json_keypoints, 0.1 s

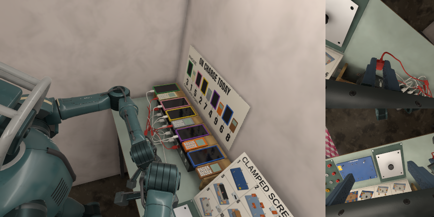R 362 -206 268, 0 0 -100, 0 100 0, 110. L 427 -10 130, 27 11 -96, -38 92 0, 15. Base. Camera 257 -405 866, 30 68 -67, 94 -33 9
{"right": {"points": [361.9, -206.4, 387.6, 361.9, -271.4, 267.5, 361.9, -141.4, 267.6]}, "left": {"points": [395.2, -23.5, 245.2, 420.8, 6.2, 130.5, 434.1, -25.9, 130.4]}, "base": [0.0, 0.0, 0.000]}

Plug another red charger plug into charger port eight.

{"right": {"points": [361.9, -206.4, 387.6, 361.9, -271.3, 267.5, 361.9, -141.3, 267.6]}, "left": {"points": [407.8, -10.0, 250.9, 436.5, 15.0, 136.3, 445.9, -10.4, 136.3]}, "base": [0.1, 0.0, 0.000]}
